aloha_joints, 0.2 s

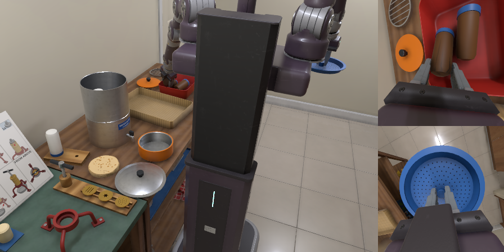R joints 13 21 37 96 1 11 -1, 462 -280 1121, 24 -5 -97, -22 -98 0, 21. L joints 37 99 26 18 22 6 98, 523 526 836, 44 28 -85, -29 -85 -43, 49. Torso joints 945. Base. Camera -957 -168 1579, 79 29 -54, 37 -93 3
[0.645, 1.726, 0.459, 0.314, 0.387, 0.103, 1.719, 0.52, 0.228, 0.371, 0.654, 1.680, 0.014, 0.190, -0.021, 0.22, 0.945, 0.000, 0.000, 0.000]

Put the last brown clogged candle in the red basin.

[0.656, 1.743, 0.469, 0.281, 0.390, 0.120, 1.704, 0.47, 0.229, 0.365, 0.653, 1.685, 0.015, 0.191, -0.023, 0.17, 0.944, 0.000, 0.000, 0.000]
